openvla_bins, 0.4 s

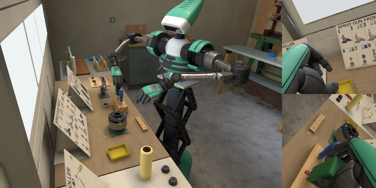R -171 -78 1548, -2 89 45, 39 43 -82, 36, tips 17 21 124, 20 72 126, 4 72 125, -12 71 122, -28 67 109. L -1 40 1059, -46 71 52, 78 5 62, 13, tips 15 -27 124, 15 -67 126, 7 -43 74, -10 -41 66, -22 -39 60. Base. Camera 832, 3 -89 -45

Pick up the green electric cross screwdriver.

129 85 106 129 91 109 55 128 128 128 128 128 128 128 128 128 128 128 128 128 128 128 128 128 128 128 128 128 34 128 128 128 128 128 128 128 128 128 128 128 128 128 128 128 128 128 128
